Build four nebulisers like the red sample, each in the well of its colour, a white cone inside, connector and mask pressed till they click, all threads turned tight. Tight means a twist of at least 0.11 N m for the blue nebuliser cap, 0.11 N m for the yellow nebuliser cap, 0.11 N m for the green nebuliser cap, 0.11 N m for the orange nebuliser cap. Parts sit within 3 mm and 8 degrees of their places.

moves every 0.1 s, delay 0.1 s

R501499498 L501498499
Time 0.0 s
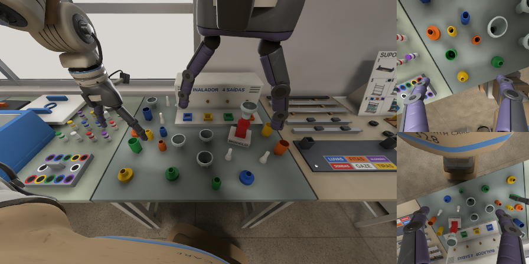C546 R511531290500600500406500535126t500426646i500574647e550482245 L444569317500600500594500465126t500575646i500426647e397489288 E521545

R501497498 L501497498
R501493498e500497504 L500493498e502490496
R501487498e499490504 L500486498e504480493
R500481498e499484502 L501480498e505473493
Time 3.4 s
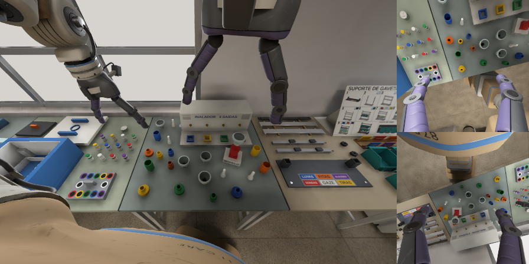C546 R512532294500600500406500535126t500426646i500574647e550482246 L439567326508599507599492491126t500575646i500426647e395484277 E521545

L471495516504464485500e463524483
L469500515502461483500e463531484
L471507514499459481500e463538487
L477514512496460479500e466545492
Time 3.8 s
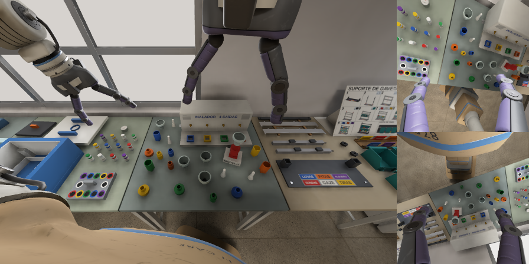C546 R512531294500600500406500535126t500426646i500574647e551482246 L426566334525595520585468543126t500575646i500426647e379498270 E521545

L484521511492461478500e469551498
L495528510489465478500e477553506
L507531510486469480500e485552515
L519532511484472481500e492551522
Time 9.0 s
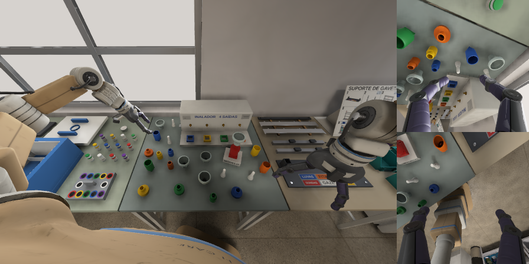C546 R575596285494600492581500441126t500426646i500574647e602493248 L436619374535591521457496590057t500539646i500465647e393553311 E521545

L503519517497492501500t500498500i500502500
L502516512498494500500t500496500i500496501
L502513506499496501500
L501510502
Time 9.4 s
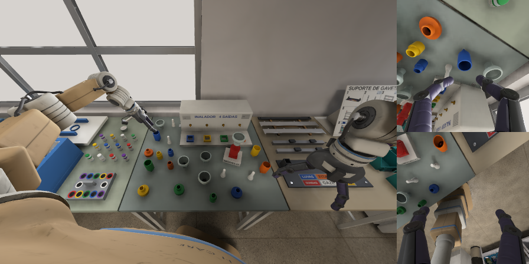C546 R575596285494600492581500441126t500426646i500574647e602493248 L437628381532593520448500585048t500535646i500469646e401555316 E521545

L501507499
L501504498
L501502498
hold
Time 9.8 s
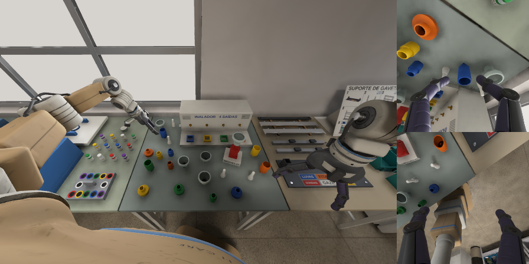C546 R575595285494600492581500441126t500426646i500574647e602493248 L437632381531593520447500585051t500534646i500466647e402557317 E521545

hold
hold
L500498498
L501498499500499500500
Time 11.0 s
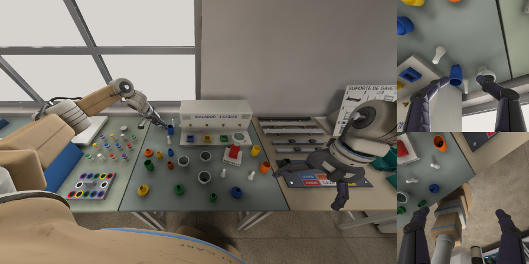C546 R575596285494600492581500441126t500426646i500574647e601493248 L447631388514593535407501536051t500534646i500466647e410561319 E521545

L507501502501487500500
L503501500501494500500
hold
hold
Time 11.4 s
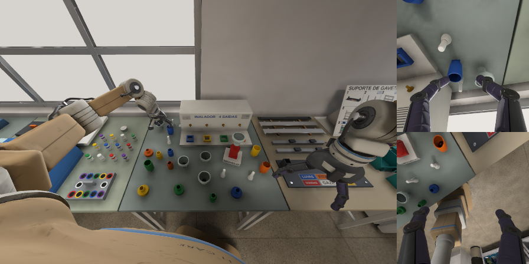C546 R575596285494600492581500441126t500426646i500574647e601493248 L449632390508593537402500519051t500534646i500466647e414562320 E521545

hold
hold
L501498497
L501497496
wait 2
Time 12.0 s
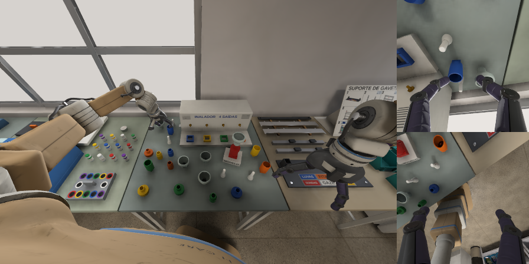C546 R575596285494600492581500441126t500426646i500574647e601493248 L449632390508593537402500519051t500534646i500466647e413562320 E521545

L504497501500505500500
L508496504500510500500
L512497506500515501500
L513498507500517501500
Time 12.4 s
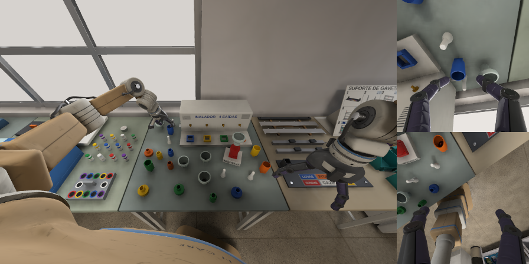C546 R575596285494600492581500441126t500426646i500574647e601493248 L452631392512593535405500532051t500534646i500466647e416561321 E521545

L510499505500512500500
L505500502500506500500
L502500499
hold
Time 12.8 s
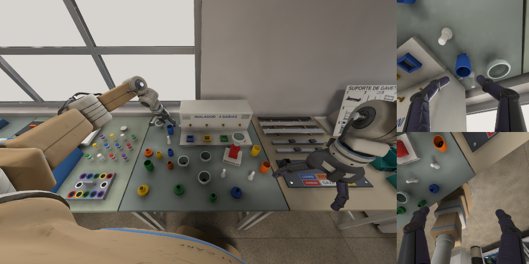C546 R575596285494600492581500441126t500426646i500574647e601493248 L455632394516593533410500544051t500534646i500466647e420559322 E521545

hold
hold
L499502498
L498507499
L499511499
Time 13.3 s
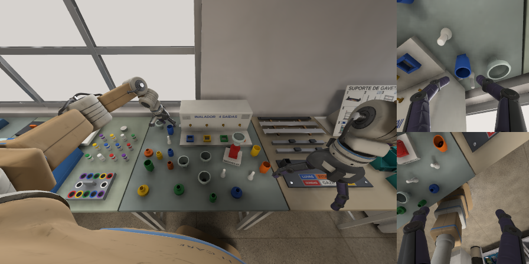C546 R575596285494600492581500441126t500426646i500574647e601493248 L455634394516593533410500543051t500534646i500466647e420560322 E521545

L500513498t500496500i500504500
L500512497t500495499i500509498
L500507498t500497500i500503500
L500503498t500493499i500511498
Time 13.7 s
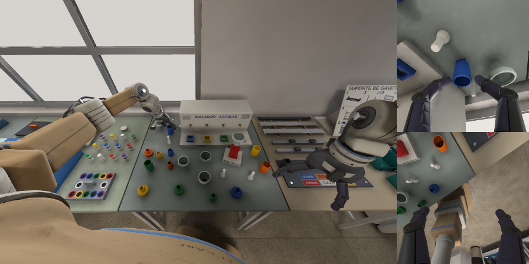C546 R575596285494600492581500441126t500426646i500574647e601493248 L454639394516593533410500543042t500530645i500472646e422562322 E521545

Lt500500501i500498501
hold
Lt500497501i500503501
Li500505500
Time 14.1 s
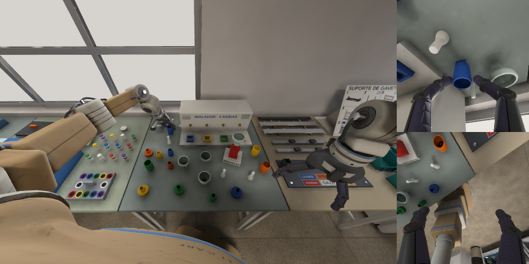C546 R575596285494600492581500441126t500426646i500574647e601493248 L454640394516593533410500543040t500529646i500472647e422562322 E521545

Lt500495500
Lt500499500i500501500
Lt500491497i500513496
Lt500483494i500525491
L501497497t500478491i500532486
L501491497
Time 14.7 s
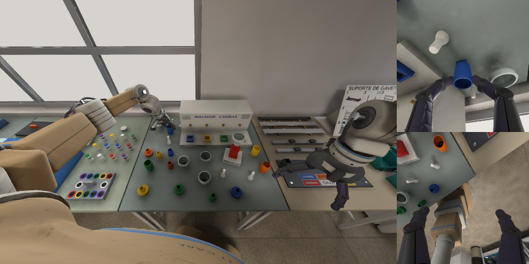C546 R575596285494600492581500441126t500426646i500574647e601493248 L455640394516593533410500543030t500524646i500477646e422562322 E521545

L500484498t500478491i500532486
L500473497
L501464494t500479492
L505464486500499500500
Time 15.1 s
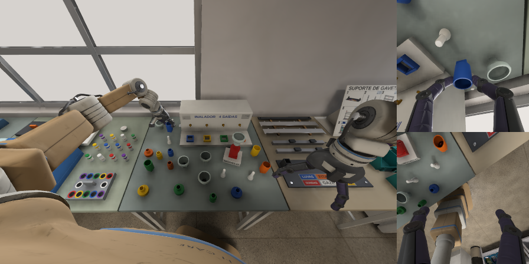C546 R575596285494600492581500441126t500426646i500574647e601493248 L455630393516593534410500543030t500523645i500477646e418558322 E521545

L508472477500497500500
L514483468500495500500e488499497
L522493462500494500500e494497499
L532498465499493500500e508493504
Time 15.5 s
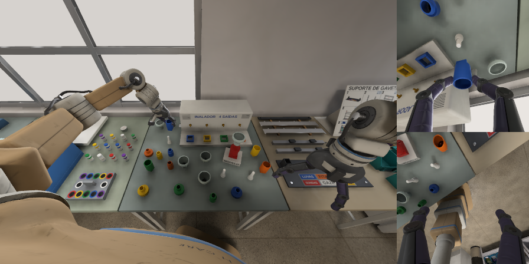C546 R575595285494600492581500441126t500426646i500574647e602493248 L461622381514592536407499537030t500523645i500477646e413557321 E521545

L540499474499492500500e523489509
L545500486499492500500e538485512
L545500496499493500500e545483511
L536502503499495500500e542488507
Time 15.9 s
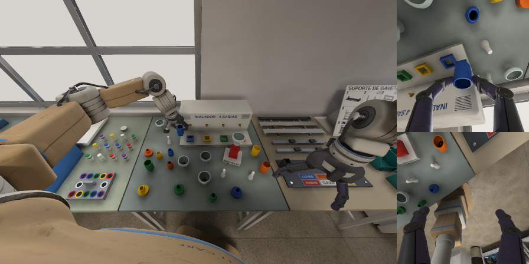C546 R575596285494600492581500441126t500426646i500574647e601493249 L479623375510593536403500526030t500523645i500477646e426551325 E521545

L526504504500497500500e534496503
L515507503
L506509500
L501508499
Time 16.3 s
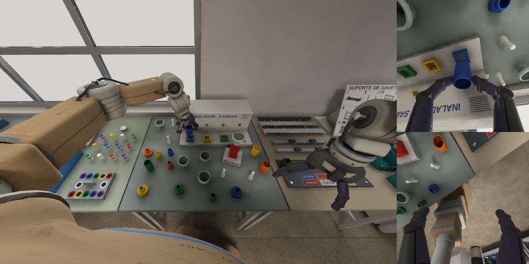C546 R574595285494600492581500441126t500426646i500574647e601493248 L486626377508593536403500523030t500523645i500477646e435551326 E521545

L499504499500499500500
hold
L500499498
hold
hold
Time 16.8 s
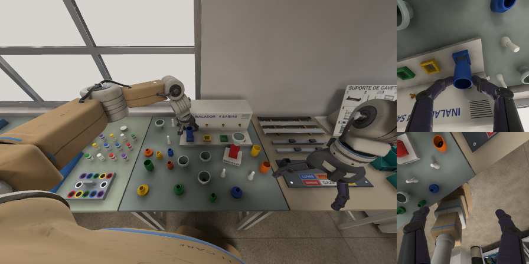C546 R575595285494600492581500441126t500426646i500574647e601493248 L486627377508593536403500522030t500523645i500477646e436552326 E521545

hold
hold
hold
L499499499
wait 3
L500501498
L500504497
L501506497
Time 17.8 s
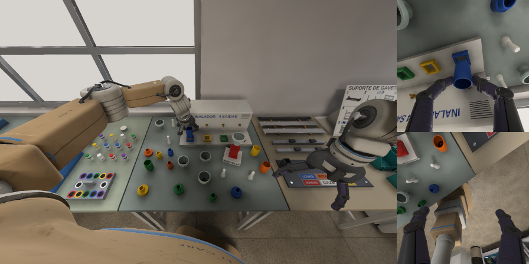C546 R575595285494600492581500441126t500426646i500574647e601493248 L486628377508593536403500522030t500523645i500477646e435553325 E521545

L500506498
L500507499
L500507499
L500507498
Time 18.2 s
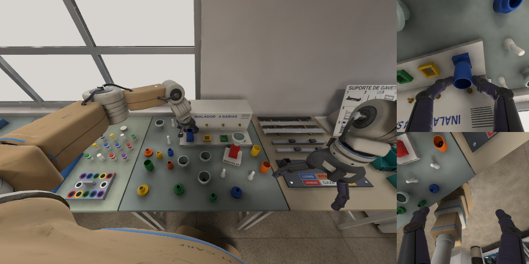C546 R575595285494600492581500441126t500426646i500574647e601493248 L486632377508593536403500522030t500523645i500477646e436555325 E521545

L499506498
hold
L499500499
hold
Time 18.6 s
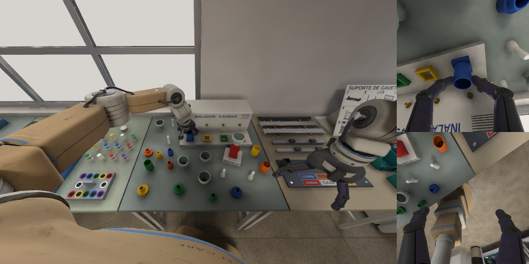C546 R575595285494600492581500441126t500426646i500574647e601493248 L486635377508593536403500522030t500523645i500477646e436556325 E521545

hold
Lt500484495i500525491
Lt500494499i500509498
Lt500501500i500499500
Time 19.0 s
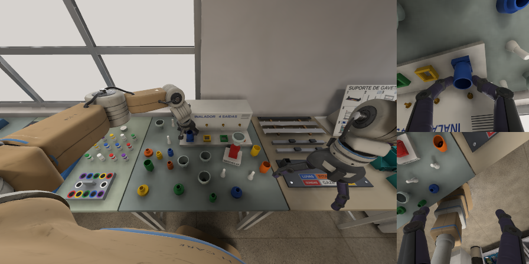C546 R575595285494600492581500441126t500426646i500574647e601493248 L486635377508593536403500522031t500524646i500476646e436556325 E521545

L500498498t500503500i500497500
Lt500505500i500495500
Lt500507500i500493500
Lt500505500
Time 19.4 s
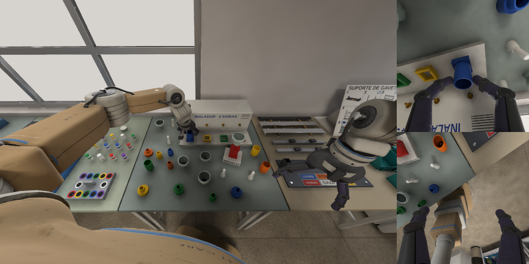C546 R575595285494600492581500441126t500426646i500574647e601493248 L486635377508593536403500522041t500529646i500471647e436556325 E521545

Li500497500
L500497499
L500492499
L499485498500501500500
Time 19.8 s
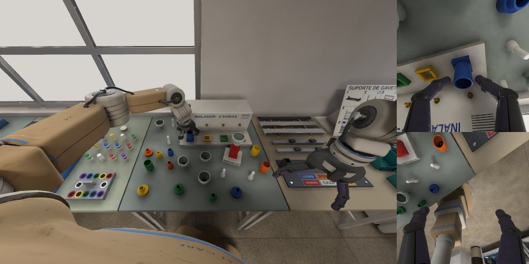C546 R575595285494600492581500441126t500426646i500574647e601493248 L487633377508593536403500522047t500532646i500468647e436555325 E521545

L493477498
L486474498500502500500
L473483497500503500500
L461495496500504500500t500495500i500505500
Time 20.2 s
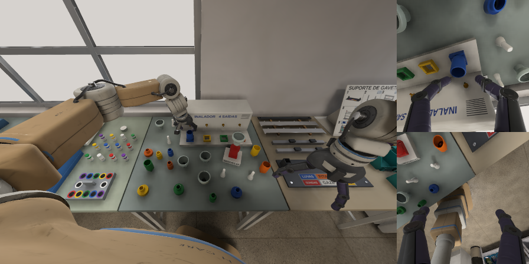C546 R574595285494600492581500441126t500426646i500574647e601493248 L480625377509593536403500526047t500532646i500468647e428551325 E521545

L453503496500506500500
L451507497500506499500t500495500i500505500
L458509497500505499500t500495500i500505500
L467510497500504500500t500495500i500505500
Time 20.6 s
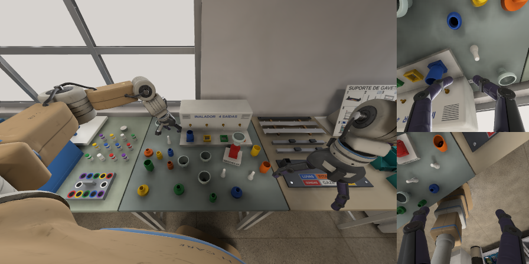C546 R575595285494600492581500441126t500426646i500574647e602493248 L461628376513593536406500533035t500526646i500474647e409553321 E521545

L480510498t500497499i500505499
L493510498500501500500t500491497i500515495e496500498
L499507498t500496499i500506498e501501500
L500504499t500490498i500513496
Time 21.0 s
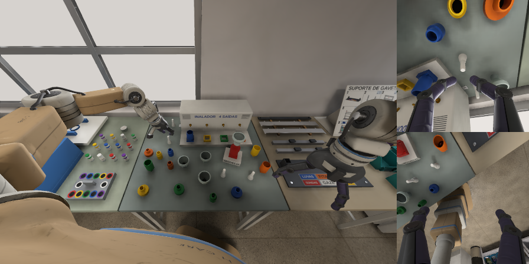C546 R575595285494600492581500441126t500426646i500574647e601493248 L456633375514593535407500535017t500518644i500485644e405554319 E521545

Lt500504502i500493503
hold
hold
hold
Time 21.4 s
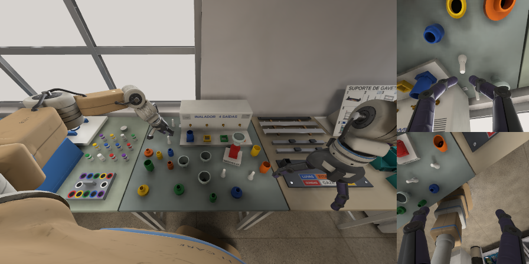C546 R575595285494600492581500441126t500426646i500574647e601493248 L455634375514593535406500535025t500522646i500480646e405554318 E521545

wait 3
L501498499
hold
L501498498
L501498498
hold
L500500498
L500503498
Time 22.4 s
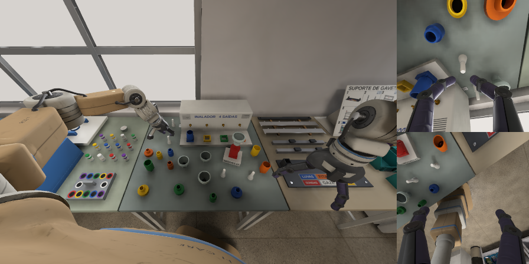C546 R575595285494600492581500441126t500426646i500574647e601493248 L456634375514593535406500535027t500522646i500478647e405554319 E521545

L500506498
L500509498
L500509498t500499500i500502500
L500507498500500501500t500495499i500508498
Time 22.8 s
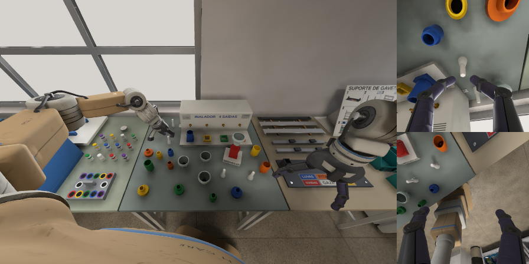C546 R575595285494600492581500441126t500426646i500574647e601493248 L455638375513593535406500535027t500522646i500478647e405556318 E521545

L501504498t500499500i500502500
Lt500495499i500508498
Lt500499500i500501500
Lt500495499i500507498
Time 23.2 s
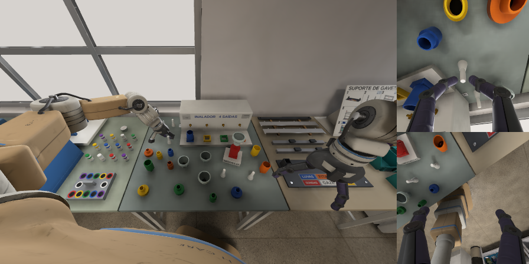C546 R575595285494600492581500441126t500426646i500574647e601493248 L455640375513593535406499535017t500518645i500484645e406557318 E521545

Lt500497501i500502501
Lt500497501
Lt500497501i500501502
Lt500495500i500503501
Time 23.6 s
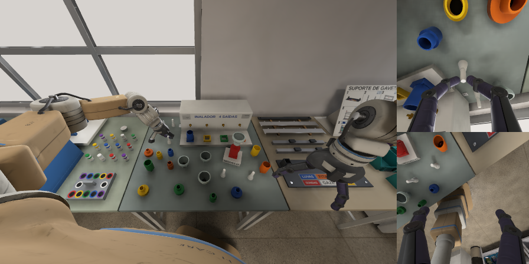C546 R575595285494600492581500441126t500426646i500574647e601493248 L455640375513593535406499535011t500515646i500487646e406557318 E521545

Lt500495500i500504500
Lt500498499i500504498
Lt500494497i500511495
Lt500490495i500516492
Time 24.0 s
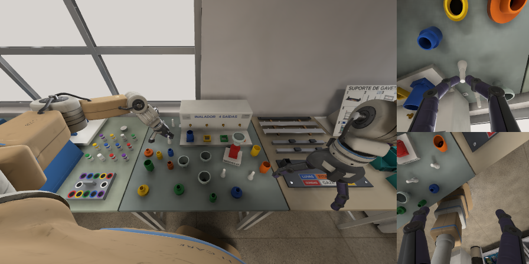C546 R575595285494600492581500441126t500426646i500574647e601493248 L455640375513593535406499535009t500513647i500487647e406557318 E521545

Li500516493
L500497499t500489495i500516493
L500492499
L501484499
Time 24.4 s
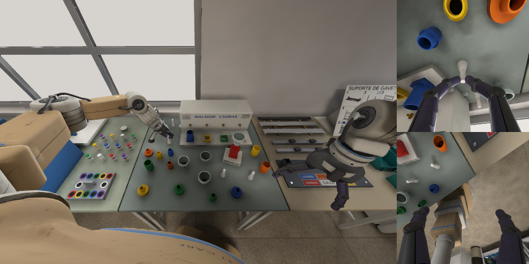C546 R575595285494600492581500441126t500426646i500574647e601493248 L455639375513593535406499535006t500512646i500489646e406557318 E521545

L502472498
L503463498
L511462500
L521466500
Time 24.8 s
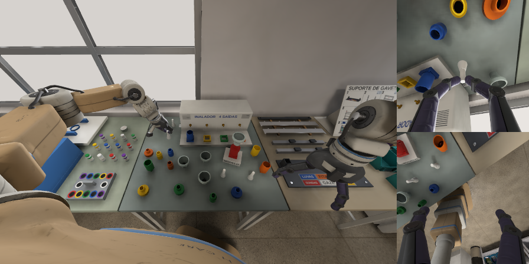C546 R575595285494600492581500441126t500426646i500574647e602493248 L458625375513593535406500535006t500512646i500489646e406551320 E521545

L534472501e530485513
L542478502e539483514
L545481502e542481512
L544483501e543481509
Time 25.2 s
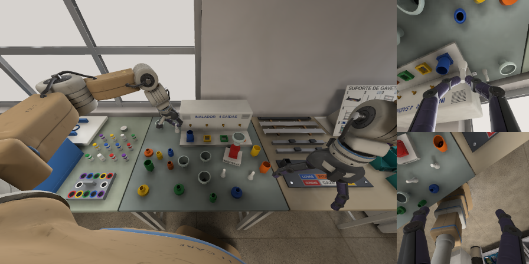C546 R575596285494600492581500441126t500426646i500574647e601493248 L474616377513593535406500535006t500512646i500489646e420544325 E521545

L537488500e537488505
L527494500e530495503
L515502500
L505507499
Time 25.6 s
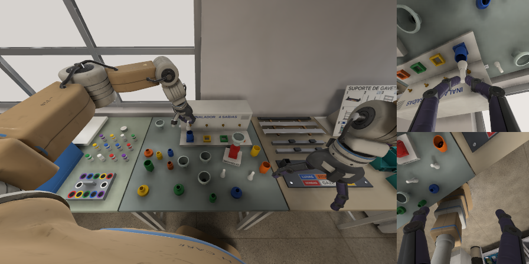C546 R574595285494600492581500441126t500426646i500574647e601493248 L486613377512593535406499535006t500512646i500489646e432539327 E521545

L501505499
L499505498
hold
hold
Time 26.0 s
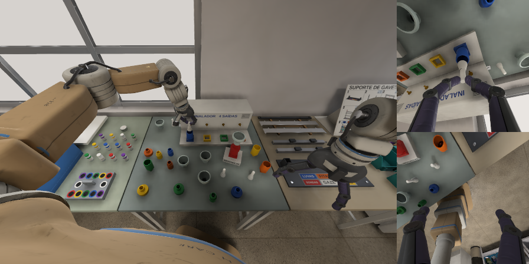C546 R575594285494600492581500441126t500426646i500574647e601493248 L486615377513593535406499535006t500512646i500489646e432541326 E521545

hold
hold
hold
L499499499
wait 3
L500501497
L499504497
L499506498
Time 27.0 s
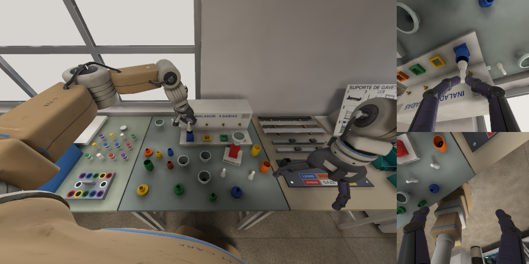C546 R575595285494600492581500441126t500426646i500574647e601493248 L486616377513593535406499535006t500512646i500489646e432541326 E521545

L500507498
L500510498
L500513498
L500515498
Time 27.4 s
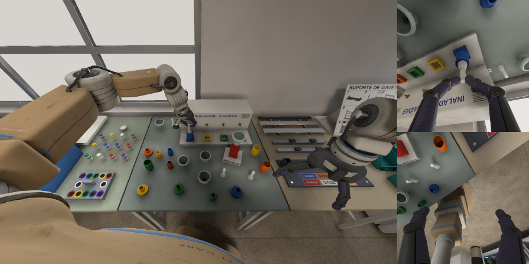C546 R575594285494600492581500441126t500426646i500574647e601493248 L486620377513593535406499535006t500512646i500489646e432544326 E521545

L500514499
L499512499
L499509498
L500506498
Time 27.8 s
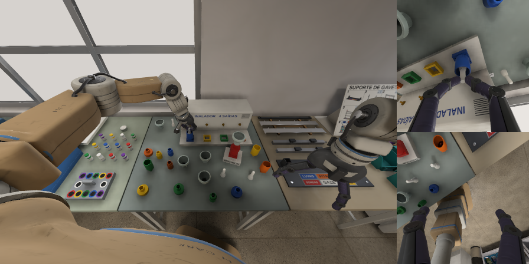C546 R575594285494600492581500441126t500426646i500574647e601493248 L486627377513593535406499535006t500512646i500489646e433548326 E521545

L500504498
hold
hold
hold
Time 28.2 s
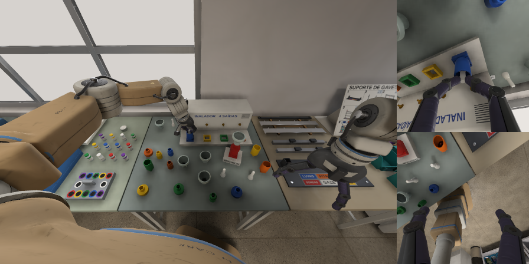C546 R575594285494600492581500441126t500426646i500574647e601493248 L486629377513593535406499535006t500512646i500489646e433549326 E521545

Lt500495498i500508497
Lt500500501i500501500
Lt500502500i500498500
Lt500504500i500496500
Lt500503499
hold
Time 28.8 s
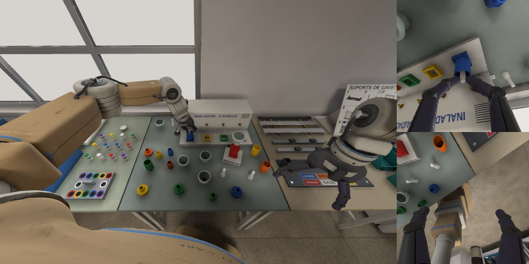C546 R575595285494600492581500441126t500426646i500574647e601493248 L486629377513593535406499535013t500515646i500486646e433548326 E521545

Lt500501500
Lt500501500i500499500
L500495499i500499500
L499489498
L495484494500498499500
